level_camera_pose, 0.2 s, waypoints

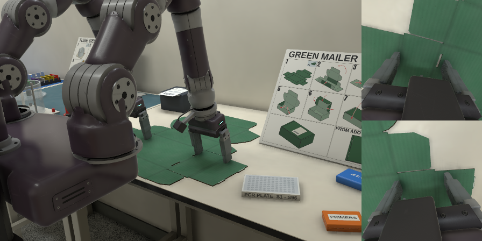R 63 430 986, 14 98 15, 75 0 -67, 90. L -173 430 1195, 13 98 14, 75 0 -67, 90. Base. Camera 448, -2 32 95, 100 6 0
R516608496514598515575500433090 L457608549513598514575500433090 B500500500

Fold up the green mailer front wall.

R520608499513598516577500436090 L459608549512598515577500436090
